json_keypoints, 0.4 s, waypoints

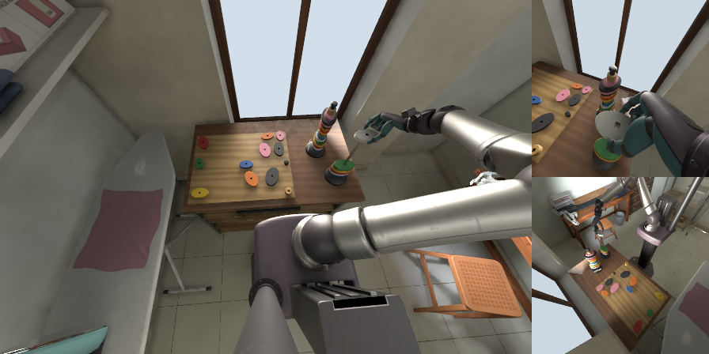R 455 -294 1162, 1 42 -91, 100 -2 0, 35, tips 15 12 124, 14 79 125, 6 45 63, -10 42 56, -22 42 51. Base. Camera 5 147 1713, 46 -3 -89, -7 -100 0
{"arm": {"points": [454.5, -344.7, 1271.1, 427.7, -293.9, 1162.2, 483.1, -294.7, 1162.2], "thumb": [14.7, 11.5, 124.5], "index": [14.4, 79.1, 125.0], "middle": [6.3, 44.7, 62.9], "ring": [-10.0, 42.3, 56.0], "little": [-21.8, 41.9, 51.0]}, "base": [0.0, 0.0, 0.000]}

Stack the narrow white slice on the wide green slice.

{"arm": {"points": [456.9, -345.3, 1124.7, 436.8, -293.9, 1016.3, 477.0, -293.9, 1016.4], "thumb": [15.6, 30.5, 122.3], "index": [16.3, 61.8, 122.4], "middle": [6.3, 44.8, 62.8], "ring": [-10.4, 41.8, 56.7], "little": [-21.4, 41.9, 50.9]}, "base": [-0.1, 0.1, 0.000]}
